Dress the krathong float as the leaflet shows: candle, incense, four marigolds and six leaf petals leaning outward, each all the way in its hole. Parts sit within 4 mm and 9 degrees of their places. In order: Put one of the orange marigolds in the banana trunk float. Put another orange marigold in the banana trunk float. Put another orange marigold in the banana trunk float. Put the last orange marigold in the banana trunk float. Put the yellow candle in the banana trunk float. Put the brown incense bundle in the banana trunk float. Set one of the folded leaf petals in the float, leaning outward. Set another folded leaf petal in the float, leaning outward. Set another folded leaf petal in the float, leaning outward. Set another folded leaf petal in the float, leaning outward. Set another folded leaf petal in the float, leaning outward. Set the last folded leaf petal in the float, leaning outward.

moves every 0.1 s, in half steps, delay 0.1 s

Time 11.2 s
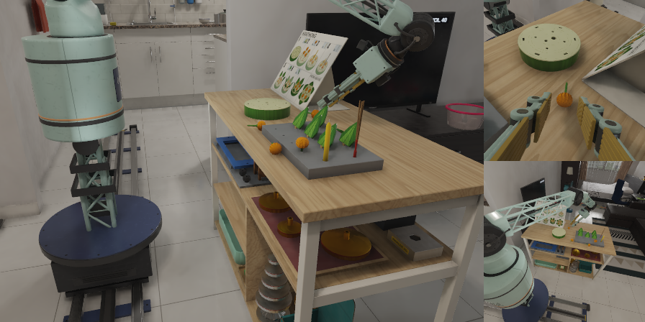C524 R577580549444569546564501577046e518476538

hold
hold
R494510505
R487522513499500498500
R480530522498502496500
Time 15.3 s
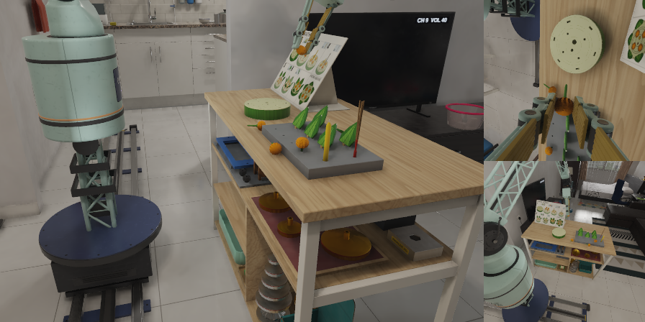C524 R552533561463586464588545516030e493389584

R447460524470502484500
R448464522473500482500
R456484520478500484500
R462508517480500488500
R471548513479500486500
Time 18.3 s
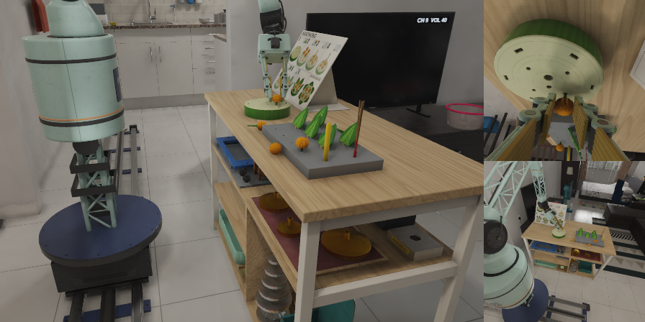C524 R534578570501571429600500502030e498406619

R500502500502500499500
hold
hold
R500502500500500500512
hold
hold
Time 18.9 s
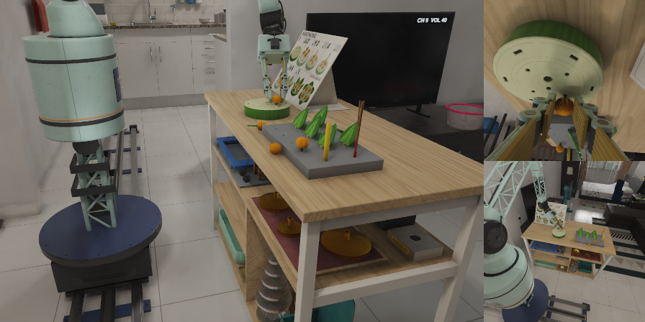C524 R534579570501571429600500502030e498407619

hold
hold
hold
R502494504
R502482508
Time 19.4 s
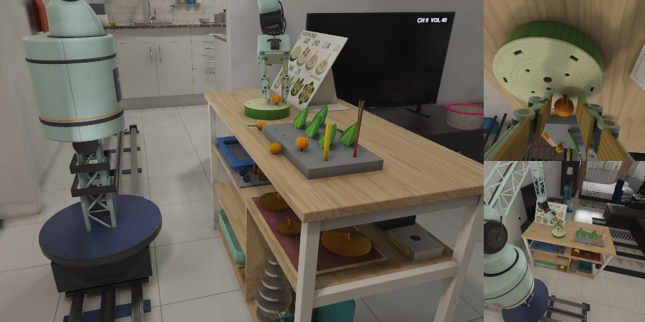C524 R534579570501571429600500502043e498407619

R499468507
R496462497503500501500
R496464475509502504500
R495470446518502509500
R493478429527500513500
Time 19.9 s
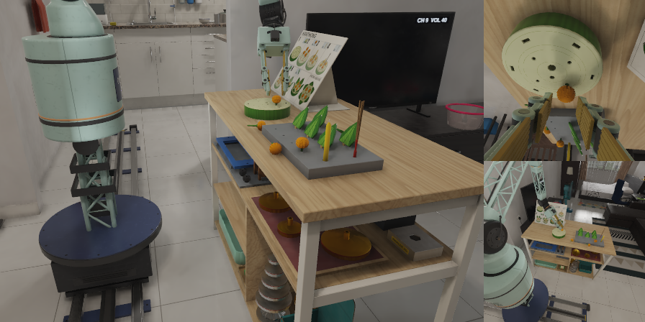C524 R533571569501573431600501502043e494399616

R493484429532496515500
R493488432533494512503
R492490430536490509500
R493488428537486506500
R493488423537484502500
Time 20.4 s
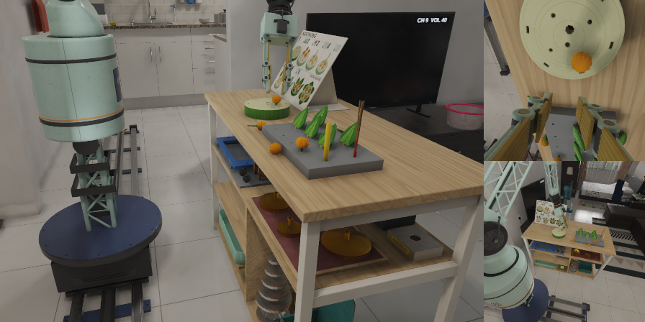C524 R532567551494588453599511509045e489384587

R493492423532482497500
R494492427528482493500
R493492434524482490500
R495492437517482489500
R494494440512482487500
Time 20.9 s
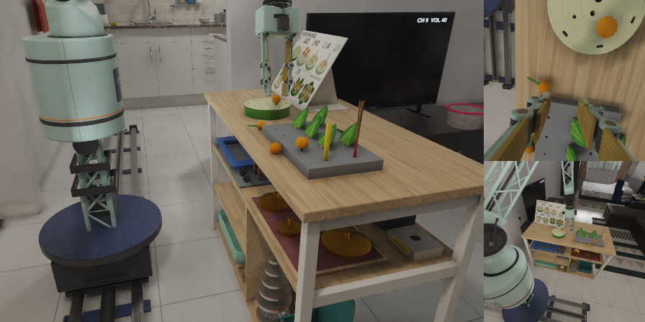C524 R530564531502598479596504528045e480374557

R494496445510484488500
R495494451507486487500
R498496461504488489500
R497498468501490493500
R499496467501490493500
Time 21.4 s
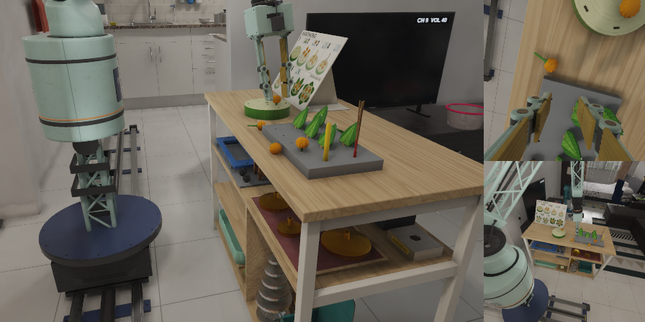C524 R529563517515598488591491542045e473371541

R497498468500490491500
R497498468500490491500
R498496452496484488500
R499494427492476484500
R495496420488474481500
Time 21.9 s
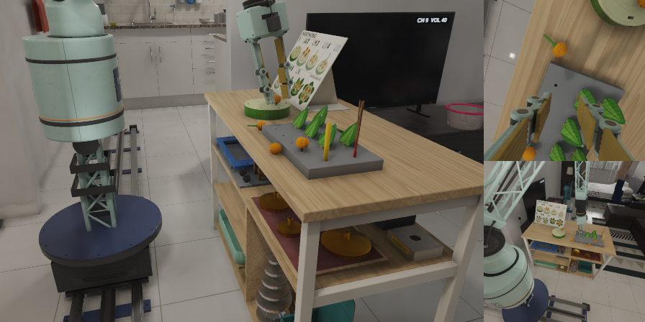C524 R529563507524596489584485552045e469371532

R497500428485478483500
R501498430479480486500
R500500428476480488500
R502504428472478489500
R503508427469478491500
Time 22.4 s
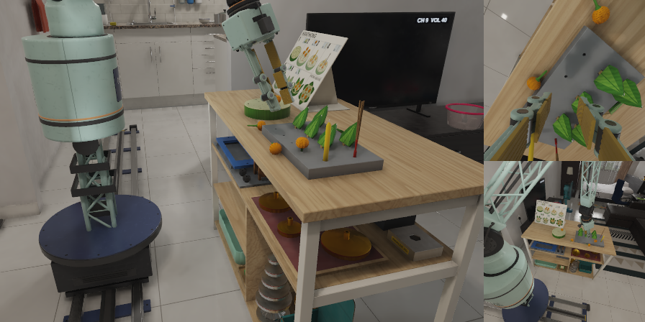C524 R528562487540590483568483571045e464373518

R506514428468480494500
R512524431471486497500
R519532439479494497500
R519532461488498499500
R514522484
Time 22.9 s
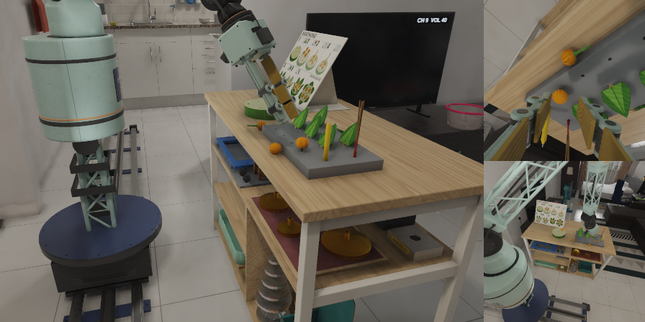C524 R531568467549582470554499584045e469385507

R507510496
R503504501
hold
hold
R507512496
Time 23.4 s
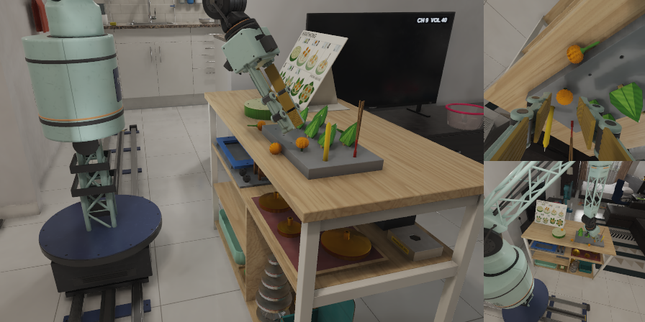C524 R533570466549582469554500584045e470386507

R514524493
R523536488
R524538486497502499500
R520534486
R513526491
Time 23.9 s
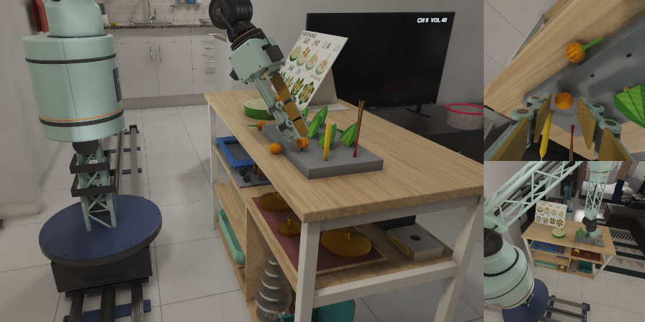C524 R537577464548582468555500584046e474393505

R506512495
hold
hold
R500498500500500500475
R500500500
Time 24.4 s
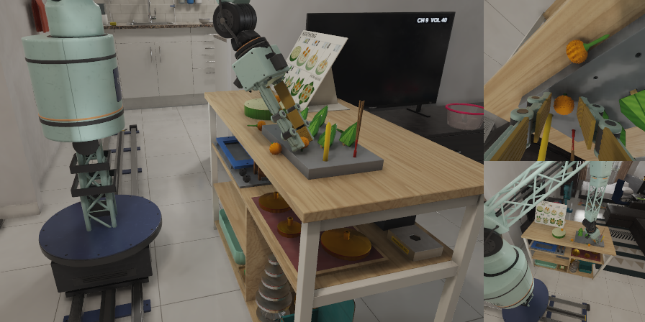C524 R539581463548581468555501584045e477397504

hold
hold
hold
hold
hold
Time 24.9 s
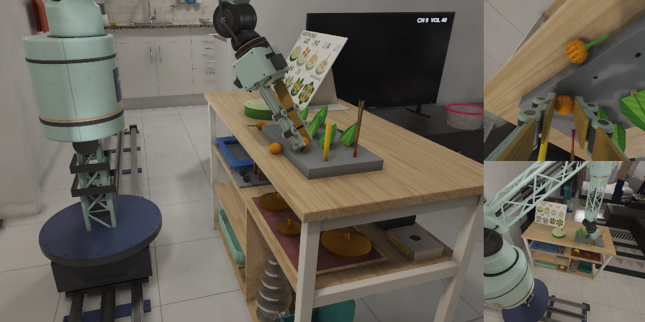C524 R539581463548581468555501584030e477397504

hold
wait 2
R500486500
R500472500
R499454503
R501448511500498500500
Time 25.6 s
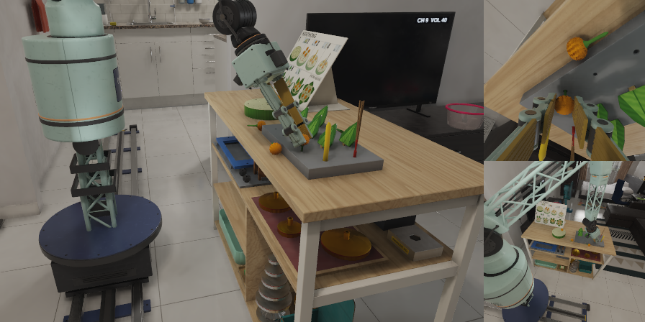C524 R539576463548581468555501584030e474392506

R498452537500494500500
R496462563500490500500
R496470585498486501500
R496474598499480503500
R495478606501476502500
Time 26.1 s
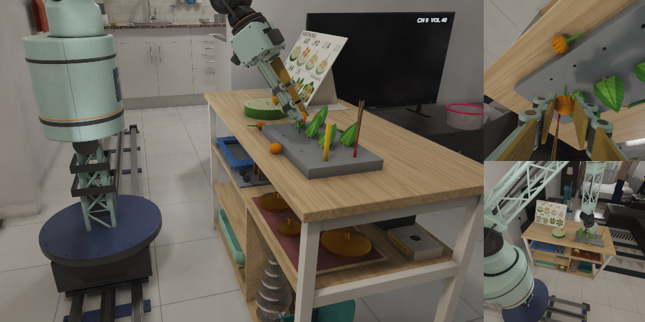C524 R538566475551581470549501587030e471383514

R495480606501476502500
R496480607502476499500
R496484607503476501500
R494484608503474501500
R495486610502474499500
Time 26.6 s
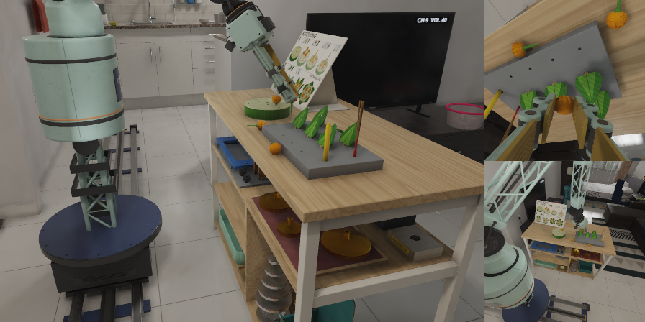C524 R536560504555581479531504595030e472375529

R494486608502474499500
R494488608504474498500
R494488608504472498500
R496492607504472498500
R495496610504472500500
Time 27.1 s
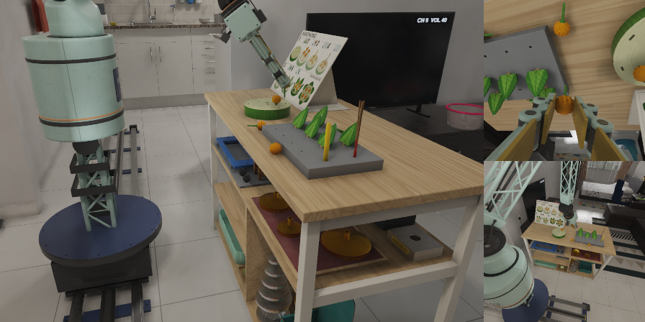C524 R534556536559580493506505600030e473370547

R495498610504472498500
R495502610504472498500
R494510608506472499500
R493522606507474501500
R493536598505474502500
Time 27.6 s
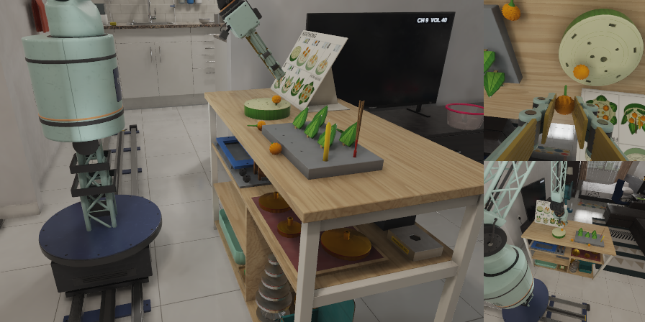C524 R532556562560580505485504599030e476370559

R495550574506480504500
R498556546507488505500
R500548522504492504500
R499534507
R499516498
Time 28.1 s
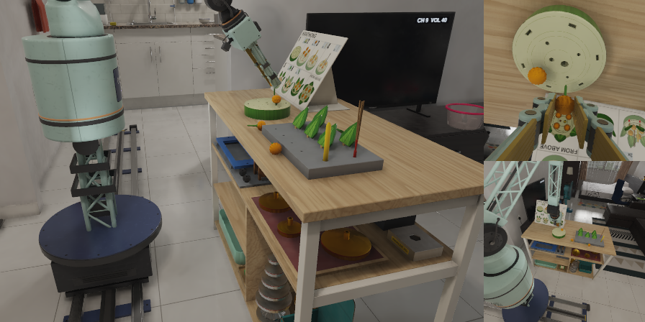C524 R531568580556581516471501596030e486381566

hold
R500500500
hold
hold
R500506500502502499500
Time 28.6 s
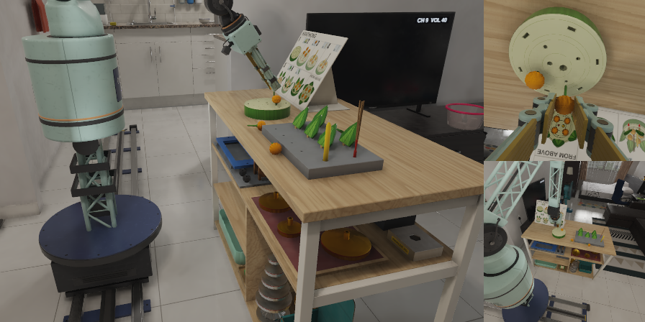C524 R530570579555582517471500596030e488383565

R500512500503504501500
R502516499
R500520500
R500524500
R500528500
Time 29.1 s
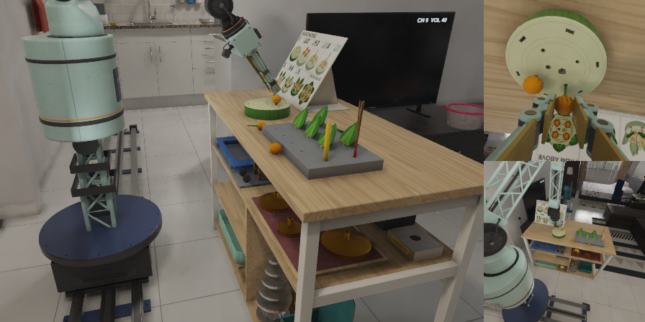C524 R531573579555582517472499596030e490386565

R500524500
R500518500
R498510501
hold
hold
